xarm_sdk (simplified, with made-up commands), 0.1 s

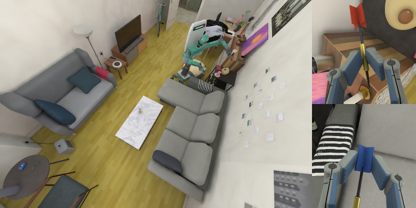R 536 -186 1022, 71 38 -60, 47 -88 0, 20. L 555 521 1149, 63 37 -68, -30 -70 -65, 8. Base. Camera 1170 -1967 2538, -33 32 -89, 56 82 8
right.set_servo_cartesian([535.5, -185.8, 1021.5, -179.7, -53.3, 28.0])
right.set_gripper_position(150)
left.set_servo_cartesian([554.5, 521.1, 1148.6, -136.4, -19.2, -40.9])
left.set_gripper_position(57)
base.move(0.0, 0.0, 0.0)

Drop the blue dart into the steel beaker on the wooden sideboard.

right.set_servo_cartesian([535.5, -185.9, 1021.6, -179.6, -53.3, 27.9])
right.set_gripper_position(0)
left.set_servo_cartesian([567.1, 550.9, 1181.8, -133.4, -6.2, -50.3])
left.set_gripper_position(0)
base.move(-0.1, 0.1, 0.0)
